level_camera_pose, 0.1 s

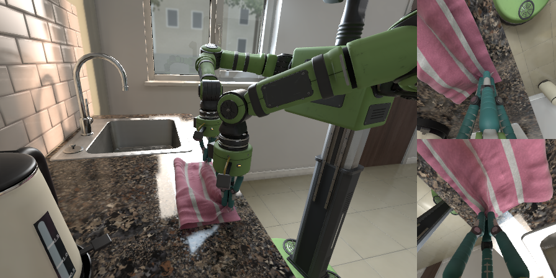R 8 312 634, 0 100 0, -98 0 -22, 7. L 59 310 400, 0 100 1, 98 0 22, 4. Camera 1251, 1 36 93, 100 -4 0
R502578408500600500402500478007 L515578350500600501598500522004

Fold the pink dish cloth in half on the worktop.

R503581409500600500402500478006 L516581350500600500598500522000
